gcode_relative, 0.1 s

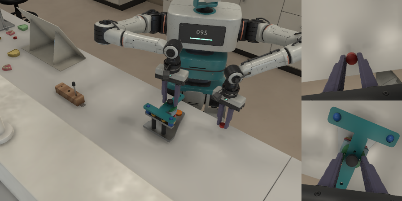R 381 -98 143, -1 1 -100, -29 -96 0, 42. L 391 141 64, 0 0 -100, -50 -87 0, 26. Base. Camera 1404 4 966, -77 -14 -62, -19 98 1

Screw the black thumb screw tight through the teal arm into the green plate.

T1 G91 G1 X-0.1 Y0.0 Z0.0 A0.2 B-0.5 C2.3 S2.2
T2 G91 G1 X0.0 Y0.0 Z0.0 A0.0 B0.0 C0.0 S0.0
